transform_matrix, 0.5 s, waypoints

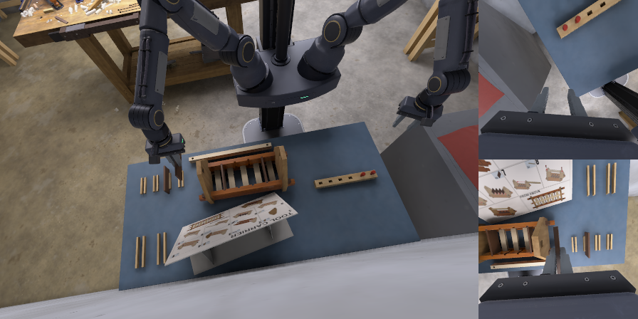R 444 -482 269, 17 0 -99, 1 -100 0, 7. L 421 358 192, 0 0 -100, -58 -82 0, 38. Base. Camera 794 -241 947, -43 -3 -90, 15 98 -10
right matrix: 0.985 0.005 0.172 0.444 0.006 -1.000 -0.002 -0.482 0.172 0.003 -0.985 0.269; gripper: 0.007
left matrix: 0.817 -0.576 -0.004 0.421 -0.576 -0.817 0.000 0.358 -0.004 0.002 -1.000 0.192; gripper: 0.038
base: 0.000 0.000 0.000

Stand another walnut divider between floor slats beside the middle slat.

right matrix: 0.985 0.007 0.170 0.459 0.007 -1.000 0.003 -0.346 0.170 -0.002 -0.985 0.230; gripper: 0.000
